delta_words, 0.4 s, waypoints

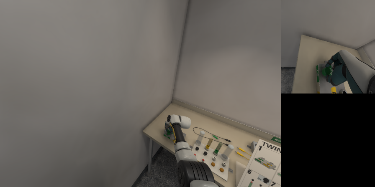R 217 664 567, -1 100 0, -30 0 95, 10, tips 3 28 123, 18 61 125, 7 45 69, -10 41 62, -21 41 57. Base. Camera 719, 0 49 87, 100 0 0

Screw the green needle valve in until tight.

R right 2 up 1 tipaway 0 open 9t508495501i503508500m500500499r500501499l500500500 B500500500
